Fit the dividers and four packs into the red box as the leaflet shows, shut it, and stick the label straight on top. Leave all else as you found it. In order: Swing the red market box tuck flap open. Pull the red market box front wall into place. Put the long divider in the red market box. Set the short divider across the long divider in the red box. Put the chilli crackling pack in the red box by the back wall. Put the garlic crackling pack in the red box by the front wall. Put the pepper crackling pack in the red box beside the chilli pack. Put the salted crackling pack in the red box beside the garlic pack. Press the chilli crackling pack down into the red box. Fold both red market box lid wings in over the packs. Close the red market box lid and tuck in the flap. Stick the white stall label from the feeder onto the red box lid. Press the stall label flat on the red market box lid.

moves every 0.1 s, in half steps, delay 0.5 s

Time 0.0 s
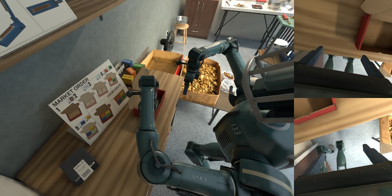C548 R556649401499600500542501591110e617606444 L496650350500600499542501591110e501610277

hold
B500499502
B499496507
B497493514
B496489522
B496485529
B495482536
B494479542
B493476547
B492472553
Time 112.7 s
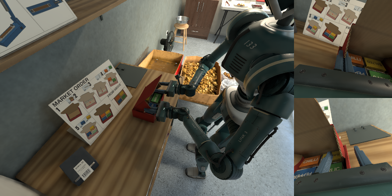C548 R510663418409519537538502593062e602647461 L492665372407520532533498595003e566636286

R530470506509482479500e508482548
R522456507514472469500
R515446505517464461500
R506442500520458458500
R502444495521456455500e443452548
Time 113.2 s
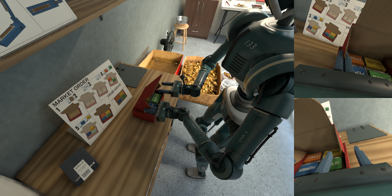C548 R518661416409519536537502593062e607648461 L492665372407520532533498594003e566636286

R498446494521456453500
R495448491521456453500
R491452488521456453500
R489452487522456453500
R484456487522458453500
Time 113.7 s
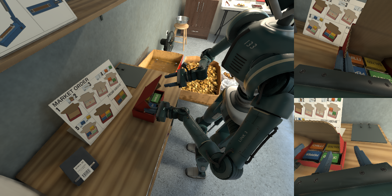C548 R523649417411544514507482598062e605640475 L492665372407520532533498595003e566636286

R480460482521456453500e413426480
R472466479521456453500e412400483
R465472477521458453500e416386477
R452480471519458454500e425390461
R441492465518460457500e430394437
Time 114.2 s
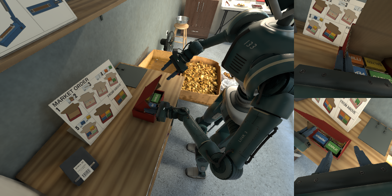C548 R521634415437577494456471585062e583625480 L492665372407520532533498595003e566636286

R443502469515468466500e446422429
R449506475510478477500e462454429
R468508484506486487500
R487506494
hold
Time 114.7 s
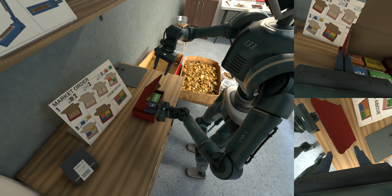C548 R512625408480598494416486553062e559599473 L492665372407520532533498595003e566636286

hold
hold
R499524492
R499546487
R504550488
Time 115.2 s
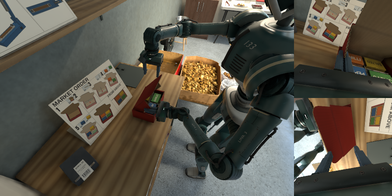C548 R502626402500600500406500535062e550587458 L492665372407520532533498595003e566636286

R507542491
R518536491
R522536491
R521542494
R518544495
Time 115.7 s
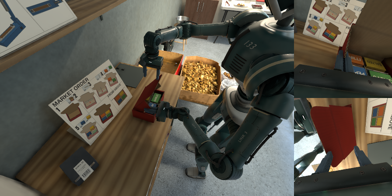C548 R502631401500600500406500535062e550590457 L492665372407520532533498595003e566636286

R510546498
R500546500
R493544503
R489536504
R491524505
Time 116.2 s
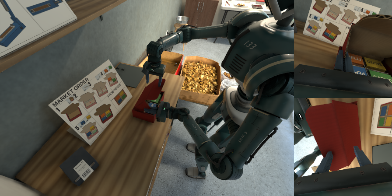C548 R505641399500600500407500536062e552595458 L492665372407519532533498595003e566636286

hold
R497504503
hold
L502500499500500500510
hold
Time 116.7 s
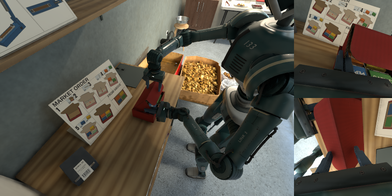C548 R505651399500600500407500535062e553600457 L492665373407519532533498594003e566636286

hold
R499502503500500500500
L504502500
L521498494e505494490
L540492487
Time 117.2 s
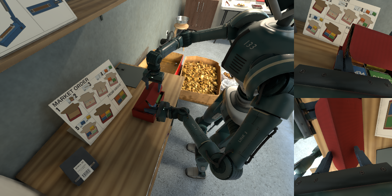C548 R505652399500600500407500535062e553601457 L492665372407519532533499595007e566636286

L553492477
L558494473
L550496470
L534496467494500502500
L508496454480502504500e500466461
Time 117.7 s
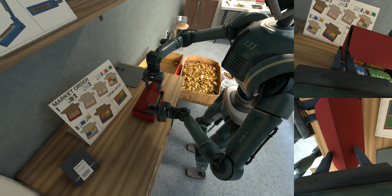C548 R505652399500600500406501535062e553601457 L494665372407519532533498594013e566636285

L479496435464506506500e486448454
L452496416452508508500e482432447
L436498407443508509500e482426449
L425498400442508510500e483428457
L423498401443508509500
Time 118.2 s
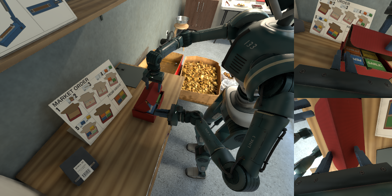C548 R505652399500600500406500535062e553601457 L508663364407519532533500594013e574633276

L421498402445508508500
L417498401445508508500
L418500405447508508500
L418500405450508509500
L416500404448508510500
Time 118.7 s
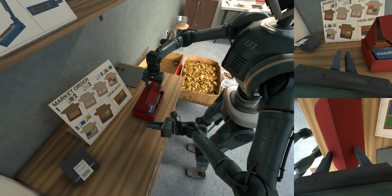C548 R505652399500600500407500535062e553601457 L494662341408526528537544581013e569615263

L414502407445508508500e477488507
L416504417447506508500
L421504428453506507500
L436508450464506506500
L452508469474504504500
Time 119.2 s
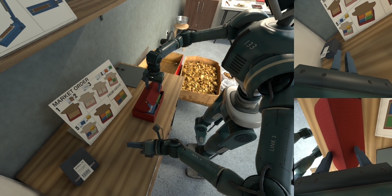C548 R505652399500600500407500536062e553601457 L472662314407531521537581545013e567604258

L476506488486500503500
L493502498
hold
hold
R496502501500500500483
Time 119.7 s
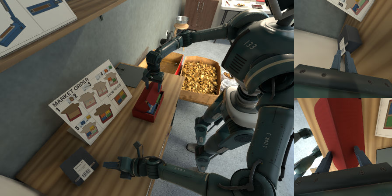C548 R505652399500600500407500536062e553601457 L450662292406531513532595502013e560604262

R494502502
R494502500
R496502500
hold
hold
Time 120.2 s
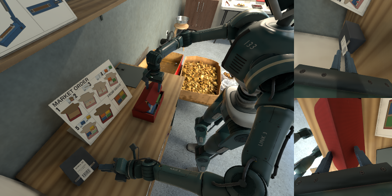C548 R505652399500600500407500536062e553601457 L447663291406531511530595496013e558606264

R497506499
R497508499
R500512500
R500514500
hold
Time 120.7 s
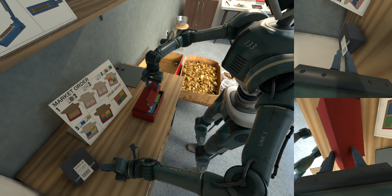C548 R503652400500600500407500535046e553600457 L447663291405531511530595496013e558606264

hold
hold
R504512499503500507500
R507518497506500515500
R509520496507500519500
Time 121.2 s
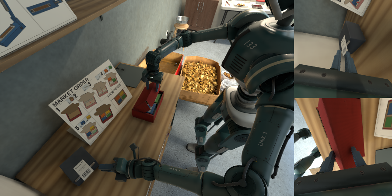C548 R503653400500600500406500535046e553601457 L447663291405531511530595496013e558606264

R509520496507500519500
R509520496507500519500
R509520495507500519500
R509520495507500517500e504504505
R509520496505500518500
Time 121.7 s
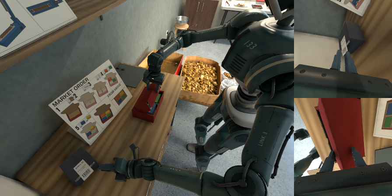C548 R504654399494600502407494535046e554602458 L447663291406531511530595496013e558606264

R507520497505498519500
R507520497507498517500
R507520497506500515500
R506518498505500513500
R504510499503500507500
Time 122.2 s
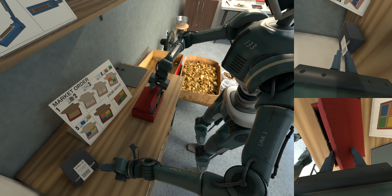C548 R507659398477597509410475535046e555604460 L447663291405531511530595496013e558606264

hold
hold
R504504499499500492503
R507506497496500484500
R509506496493500481500
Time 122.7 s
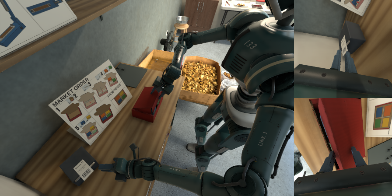C548 R508663398461591514415458533047e557606460 L447663291406531511530595496013e558606264

R509508496493500481500
R509508496493500481500
R509510496492500479500
R507512497492500479500
R506516498492500479500
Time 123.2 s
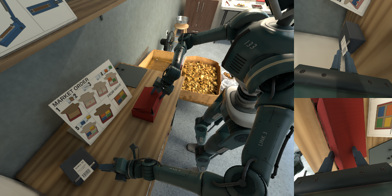C548 R509664398465593514414462533051e557607460 L447663291406531511530595496013e558606264

R504520499494500479500
R504522499495500481500
R502524499493502483500
R500524500494502485500
R500514500496500491500
